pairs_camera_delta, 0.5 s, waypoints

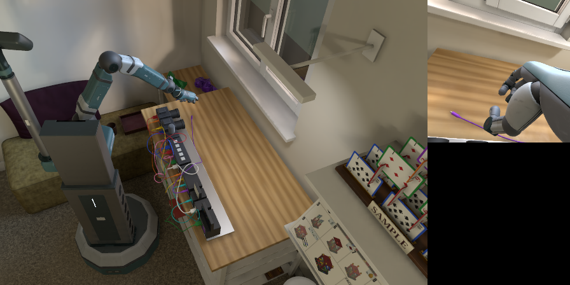R -150 -240 1981, -10 32 94, 99 4 10, 14, tips 17 27 106, 17 67 107, 6 43 74. Base. Camera 2351, 4 -66 -75

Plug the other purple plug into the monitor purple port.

position x=+0 y=+1 z=-2 rotation rx=+0.1 ry=+0.0 rz=+0.0 grip=+1 thumb thumb_x=+0 thumb_y=+0 thumb_z=+0 index index_x=+0 index_y=+0 index_z=+0 middle middle_x=+0 middle_y=+0 middle_z=-1 | base forward=+12 left=+0 turn_left=+0.2
